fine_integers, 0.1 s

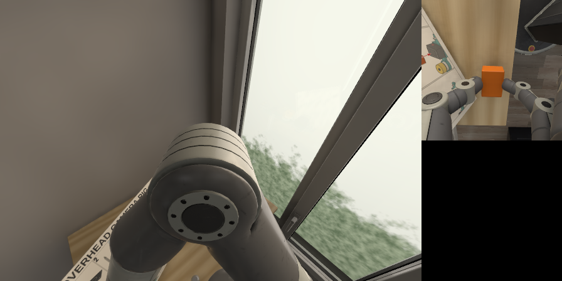R 45 353 59, 0 0 -100, -73 -68 0, 28, tips 0 -26 174, 30 110 169, 0 26 177, -30 107 169. Base. Camera 25 163 831, 76 5 -65, 7 -100 0
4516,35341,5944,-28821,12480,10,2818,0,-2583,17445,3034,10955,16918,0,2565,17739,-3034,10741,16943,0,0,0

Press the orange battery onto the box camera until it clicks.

6728,34200,10465,-27880,14443,9,1367,0,1242,15402,3034,10536,17153,0,-3207,13966,-3034,9935,17450,-16,1,0
